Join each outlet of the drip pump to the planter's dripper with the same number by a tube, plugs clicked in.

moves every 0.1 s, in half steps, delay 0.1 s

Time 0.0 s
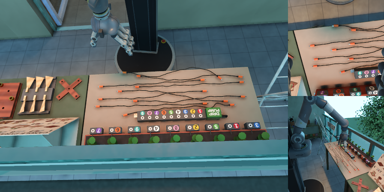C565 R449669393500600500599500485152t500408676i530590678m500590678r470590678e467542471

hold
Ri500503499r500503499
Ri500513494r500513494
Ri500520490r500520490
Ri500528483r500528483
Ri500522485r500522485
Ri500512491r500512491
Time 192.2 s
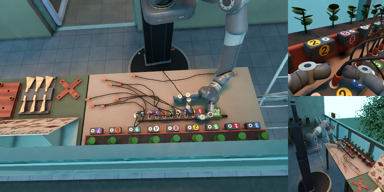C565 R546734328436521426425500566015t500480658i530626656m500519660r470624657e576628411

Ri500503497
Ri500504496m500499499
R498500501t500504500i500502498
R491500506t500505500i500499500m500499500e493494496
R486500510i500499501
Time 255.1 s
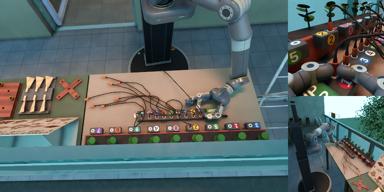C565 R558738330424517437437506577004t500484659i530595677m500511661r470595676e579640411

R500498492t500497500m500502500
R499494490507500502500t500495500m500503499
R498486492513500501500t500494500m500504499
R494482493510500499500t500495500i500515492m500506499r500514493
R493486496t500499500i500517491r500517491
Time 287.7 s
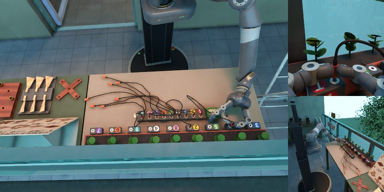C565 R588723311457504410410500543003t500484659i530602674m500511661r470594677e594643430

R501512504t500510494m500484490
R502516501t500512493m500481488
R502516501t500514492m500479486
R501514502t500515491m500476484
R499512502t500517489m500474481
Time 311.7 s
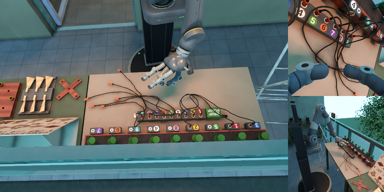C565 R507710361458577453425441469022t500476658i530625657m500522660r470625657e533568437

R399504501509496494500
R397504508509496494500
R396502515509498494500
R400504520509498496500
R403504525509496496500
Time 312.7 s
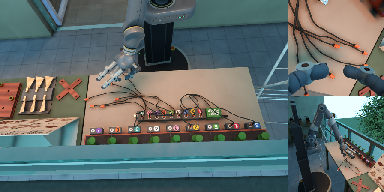C565 R453713373470589465422456455022t500476658i530625657m500522660r470625657e503566437

R429506554509498494500
R435510554509496496500
R444516556507496496500
R451522558507498494500
R465536565509496494500
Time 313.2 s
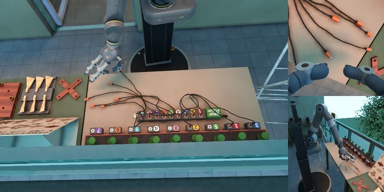C565 R436716388476593471422464449022t500476658i530625657m500522660r470625657e487566443

R487550569511496493500
R511558567509496494500
R531558562507496494500
R536554551507496496500
R534550537507496496500
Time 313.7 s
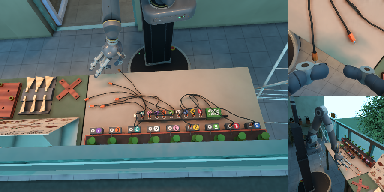C565 R437731406483596478422473443022t500476658i530625657m500522660r470625657e469571448

R527544526505498497500
R517538516503500497500
R509530510
R503524503501498498500
R502514501
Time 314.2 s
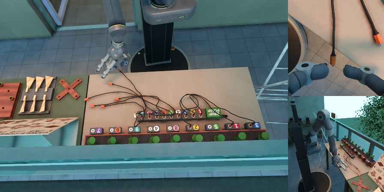C565 R442742411485597481423477441022t500476658i530625657m500522660r470625657e459578446

R502506501500500500500
R500500500
hold
hold
R499504498501502502500
R499512496502502501500
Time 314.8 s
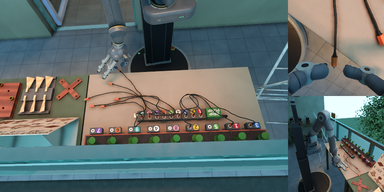C565 R442743411486597481423477441022t500476658i530625657m500522660r470625657e457579446

R498522494505504503500
R498530494505506505500
R498528494503504505500
R497524497503504503500
R497516497
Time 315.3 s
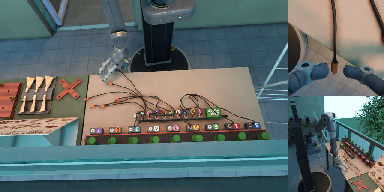C565 R442748410483597485421477443022t500476658i530625657m500522660r470625657e455584437

R497512497
hold
hold
Rt500501500m500500501
Rt500505500m500496501
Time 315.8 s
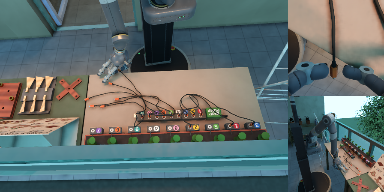C565 R441751409481597486421476444021t500476658i530625657m500521659r470625657e454587435

hold
Rm500496501
Rt500504500m500496501
Rm500496501
Rt500504500m500495500
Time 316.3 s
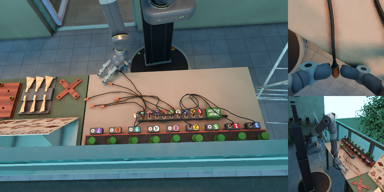C565 R441752409481597486421476444011t500481658i530625657m500516660r470625657e454587435

R500498500t500504500m500495500
R500492500t500504500m500495500
R500486500t500505496i500497503m500491494r500498502
R501480498t500510492i500493506m500481487r500495504
R501474496t500515488i500493506m500474480r500493506
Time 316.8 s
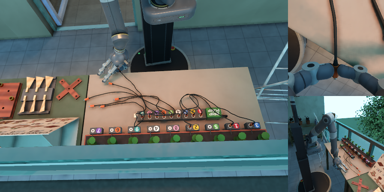C565 R441750409481597486421477444004t500485658i530624658m500512660r470624657e456585435

R499466488496504501500t500515490i500492506m500475482r500492506
R496456478492508500500t500517490i500492506m500474482r500492506
R489452464490510501500i500492506r500492506
R480450447488510501500i500492505r500492505
R475450434484512502500i500492505m500473481r500492505
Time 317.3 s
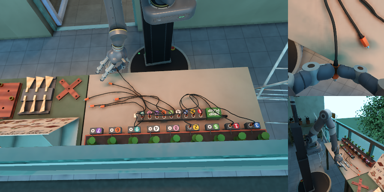C565 R440740404480596482418473449003t500485658i530613667m500512660r470613665e464577439

R476446430482514503500i500492505r500492505
R490438430480516503500i500492505r500492504
R511432431476516504500i500493504r500492504
R529434435476516504500i500496502r500493504
R540442438478514504500
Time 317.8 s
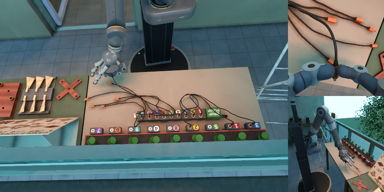C565 R437721383473590466413462469003t500485658i530600674m500512660r470600673e473570444

R553450435478512504500i500498500r500496503
R561458433478510504500
R565468432480510503500i500497501r500497501e514498492
R567476431480510501500e508504481
R567482431478508502500
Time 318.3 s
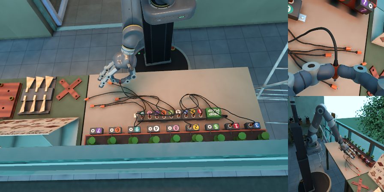C565 R453709364466581453411455488003t500485658i530597675m500512660r470595676e482567446

R569486431473508501500
R571490432471510499500
R572492436469508500500
R567492441467508498500
R559492450464506495500e483538444
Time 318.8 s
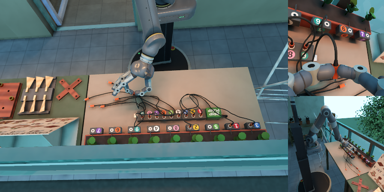C565 R473706345461567437411455508003t500485658i530596676m500512660r470594676e482572434

R551492458463504493500e480540447
R546494463465504491500e483544449
R537500468465502491500
R528508472465502491500
R521516470466500488500
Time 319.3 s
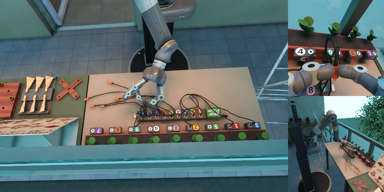C565 R486704334462545420409468525003t500485658i530596676m500512660r470594676e478583420

R515526463465500486500
R509534448467500486500
R506540434469500485500
R502538435474500486500e472594456
R500534446479500489500
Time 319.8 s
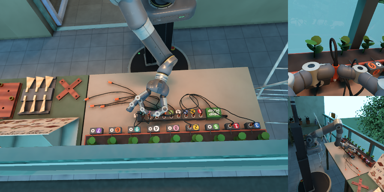C565 R489712319466524409406489532003t500485658i530596676m500512660r470594676e471605403

R498526459486500493500
R498520469493500496500
R498514478
R500510485
R500504492
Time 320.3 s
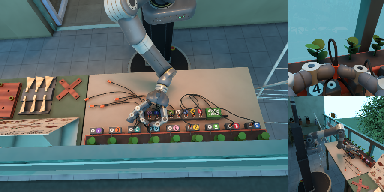C565 R489718310466517407406497534003t500485658i530596676m500512660r470595676e468620397

hold
hold
R500500500
hold
hold
